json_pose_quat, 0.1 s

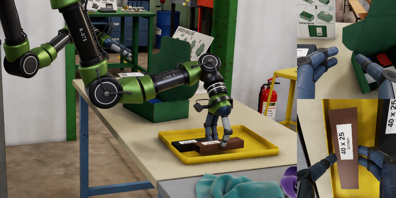R 483 -485 852, -3 -8 -100, 25 96 -9, 36, tips 0 -26 145, 12 27 147, -12 27 146. L 628 193 1010, 79 -39 -47, -44 -90 0, 32, tips 0 25 145, 12 -23 146, -12 -24 147. Base. Camera -621 -1474 1384, 61 74 -26, 78 -63 3
{"right": {"position": [0.483, -0.485, 0.852], "rotation": [0.008, -0.127, -0.991, 0.044], "gripper": 0.036, "thumb": [0.000, -0.026, 0.145], "index": [0.012, 0.027, 0.147], "middle": [-0.012, 0.027, 0.146]}, "left": {"position": [0.628, 0.193, 1.010], "rotation": [0.117, 0.837, -0.192, 0.499], "gripper": 0.032, "thumb": [0.000, 0.025, 0.145], "index": [0.012, -0.023, 0.146], "middle": [-0.012, -0.024, 0.147]}, "base": [0.000, 0.000, 0.000]}

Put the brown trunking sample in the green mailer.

{"right": {"position": [0.485, -0.482, 0.895], "rotation": [0.008, -0.114, -0.992, 0.044], "gripper": 0.021, "thumb": [0.000, -0.016, 0.142], "index": [0.012, 0.018, 0.145], "middle": [-0.012, 0.019, 0.144]}, "left": {"position": [0.628, 0.193, 1.011], "index": [0.012, -0.024, 0.146]}}
